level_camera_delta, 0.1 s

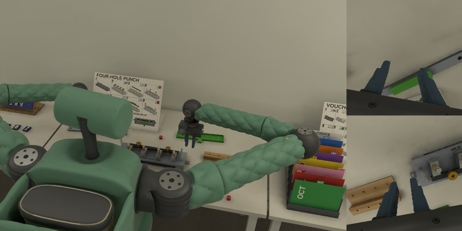R 100 1115 1310, 0 100 0, -95 0 32, 22. L -459 1174 1535, 1 100 -1, -66 1 75, 51. Base. Camera 1296, 1 59 81, 100 -2 0

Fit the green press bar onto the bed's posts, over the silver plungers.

R559495475500510500500 L512520536501542500500 B500500500
